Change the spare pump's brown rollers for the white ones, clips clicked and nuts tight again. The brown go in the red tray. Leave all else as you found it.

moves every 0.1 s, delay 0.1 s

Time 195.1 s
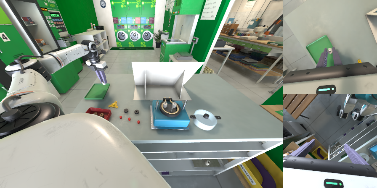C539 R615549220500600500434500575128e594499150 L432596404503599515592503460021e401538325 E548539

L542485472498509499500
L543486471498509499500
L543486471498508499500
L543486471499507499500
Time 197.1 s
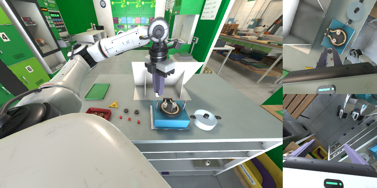C539 R615549220500600500434500575128e594499150 L526574340512599506551499414021e449530346 E548539

L535514476500514499500
L524517485501513499500
L512516493501510499500
L504511497500505499500
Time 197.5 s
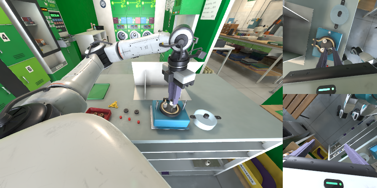C539 R615549220500600500434500575128e593499150 L539581331514599505533500406021e459532347 E548539

L501505499
hold
L499501500
hold
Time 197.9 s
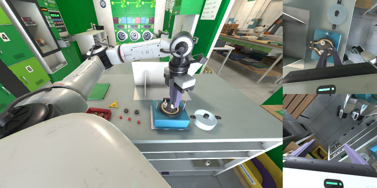C539 R615549220500600500434500575128e594499150 L539583331514599504531500405021e459533347 E548539

hold
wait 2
L499501500
L499503500
L499505500
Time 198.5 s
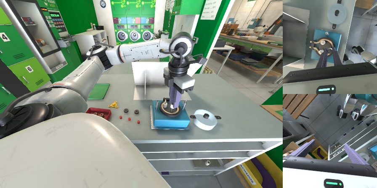C539 R615549220500600500434500575128e594499150 L539583330514599504531500405021e458533347 E548539

L500506501
L500506501
L500506500
L500506500
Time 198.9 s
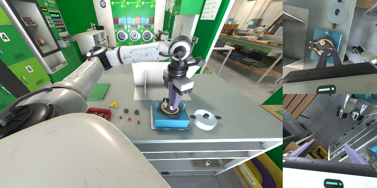C539 R615549220500600500434500575128e594499150 L539586331515599504531500405021e458534347 E548539

L499505500
L499505500
L499506500
L499507500
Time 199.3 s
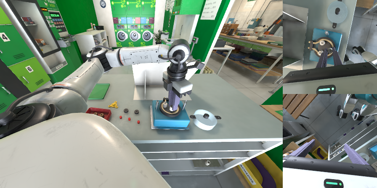C539 R615549220500600500434500575128e594499150 L539588331515599504531500405021e457535347 E548539

L499506500
L499506500
L499506500
L499506500
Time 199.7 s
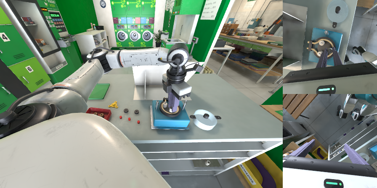C539 R615549220500600500434500575128e594499150 L539591331515599504531500405021e457536347 E548539

L499506500
L499505500
L499504500
L500503500500500500512
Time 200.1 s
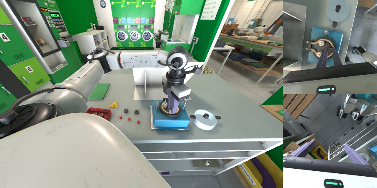C539 R615549220500600500434500575128e594499150 L539593331515599504531500405021e457537347 E548539

hold
hold
hold
hold
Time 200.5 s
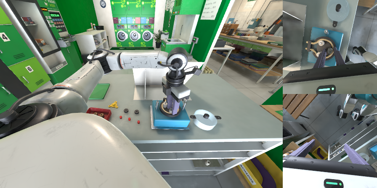C539 R615549220500600500434500575128e594499150 L539594331515599504531500405033e457537347 E548539

hold
L500493500
L499485500501501500492
L495476502501503501500
L489470504500505501500
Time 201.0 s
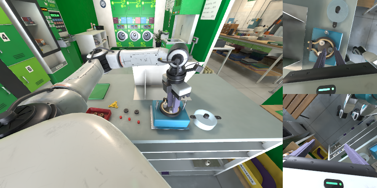C539 R615549220500600500434500575128e594499150 L538587331514599505529501404024e457535347 E548539

L477472509500506501500
L465479512501507502500
L457489515500508503500
L453498517500507503500e457499493
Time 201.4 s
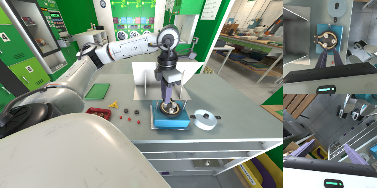C539 R615549220500600500434500575128e594499150 L524578336513599504518502402025e445533346 E548539

L451505518500506503500
L450508517500506503500
L451512517499506504500
L452514517499505504500
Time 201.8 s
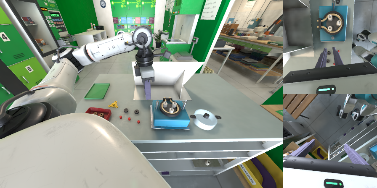C539 R615549220500600500434500575128e594498150 L502581344509600503509502400025e424535341 E548539

L453516517500505503500
L453517517500505503500
L454519517500505503500
L455520517500505503500
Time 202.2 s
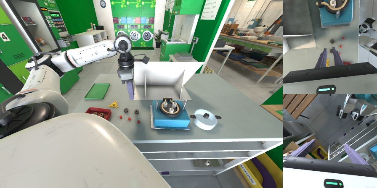C539 R615549220500600500434500575128e594498150 L482589352505600502501502400025e407538331 E548539

L455522516499505503500
L456524515499506503500
L459525515500507502500
L462526514500507502500
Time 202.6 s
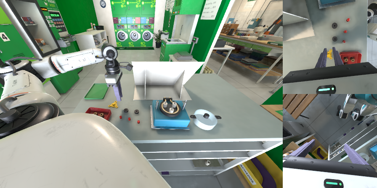C539 R615549220500600500434500575128e594498150 L462599359502600500491500400025e396538321 E548539

L471524510500507502500
L482520506501507502500
L492513503
L498506501500501500500
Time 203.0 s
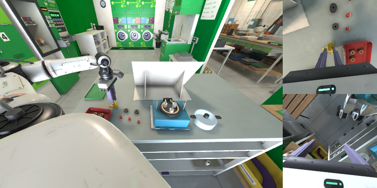C539 R615549220500600500434500575128e594498150 L453608362500600500482500402025e393538317 E548539

hold
hold
hold
L500505500
L499510500500501500500
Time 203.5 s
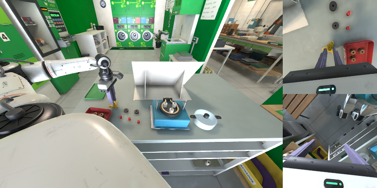C539 R615549220500600500434500575128e594498150 L454608362500600500482500402025e393538317 E548539

L499512500
L500510500500500500484
L500507500
hold
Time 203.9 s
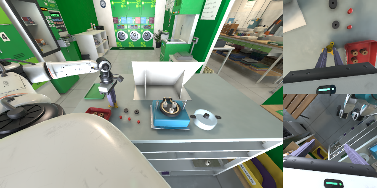C539 R615549220500600500434500575128e594498150 L453613362500600500482500402025e393537317 E548539

hold
hold
hold
hold
L500496500
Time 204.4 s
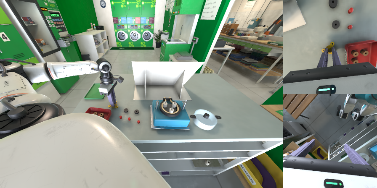C539 R615549220500600500434500575128e594498150 L453614362500600500482500402016e393537317 E548539

L501491500500501500500
L506482498500506500500
L513474496500511500500
L525469493500513500500
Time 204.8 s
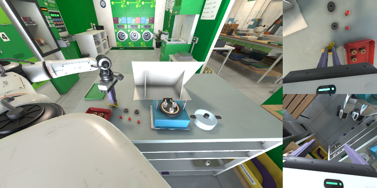C539 R615549220500600500434500575128e594498150 L456606361500600500473500404016e394537318 E548539

L534467491500514500500
L540468489500513501500
L543471488499511501500
L545474487499510500500
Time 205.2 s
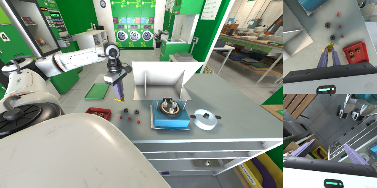C539 R615549220500600500434500575128e594498150 L473592356499600500455500411016e405538329 E548539

L546476487500510499500e536496526
Re500498499 L546477487500510500500e539491525
L547479487500510500500
L548481487500510499500
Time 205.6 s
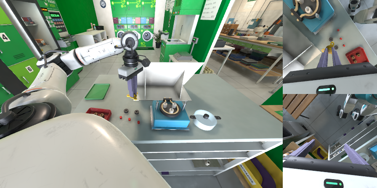C539 R615550220500600500434500575128e594499150 L493582350499600500442500419016e422536340 E548539

L549483487500510499500
L550485487500510500500
L550488486500511500500e549487509
L551493486500512499500e546482504
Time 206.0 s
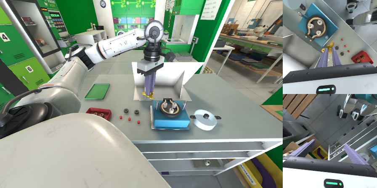C539 R615549220500600500434500575128e593498150 L515575344499600500430499429016e444531346 E548539

L550497486500513499500e545488502
L545506487500514499500e541496500
L538516490500514499500e531503499
L525522494500513499500
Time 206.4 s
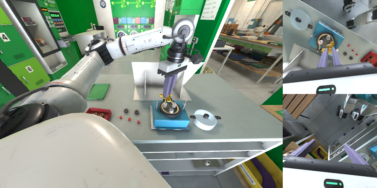C539 R615550220500600500434500575128e593498150 L535578338499600500416499445016e463529346 E548539

L512522497500510499500
L503515499500505499500
L501506500
L500502500
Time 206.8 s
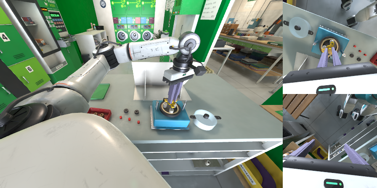C539 R615550220500600500434500575128e594498150 L538584337500600500412500453016e465531346 E548539

L500501500
hold
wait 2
L500501500500501500500
L500503500
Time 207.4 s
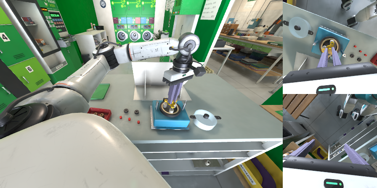C539 R615550220500600500434500575128e594499150 L538585337500600500412500453016e465532346 E548539

L500504500500501500500
L500505500
L500505500
L500506500
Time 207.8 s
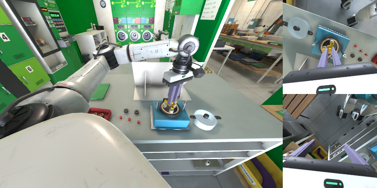C539 R615550220500600500434500575128e594499150 L538587337500600500411500455016e465533346 E548539

L500506500
L500506500
L500505500
L500503500500500500510
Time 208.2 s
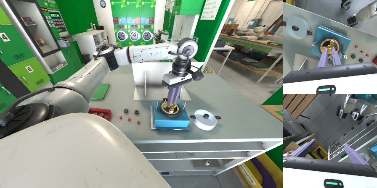C539 R615550220500600500434500575128e594499150 L538589337500600500411500455016e465534346 E548539

L500501500500500500509
hold
hold
hold
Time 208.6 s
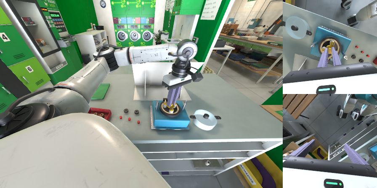C539 R615550220500600500434500575128e594499150 L538590337500600500411500455026e465534346 E548539

hold
hold
hold
L500495500
L499488500
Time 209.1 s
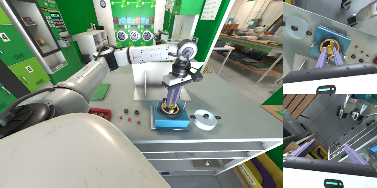C539 R615550220500600500434500575128e594498150 L538589337500600500411500455025e465534346 E548539

L492481498500499500500
L483478496
L470478493500499500500
L459483490500498500500
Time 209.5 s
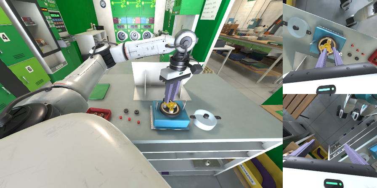C539 R615550220500600500434500575128e593499150 L531580336500600500412500453025e458531347 E548539

L453491489500498500500
L452500489500498501500
L453511489
L456522489499499501500
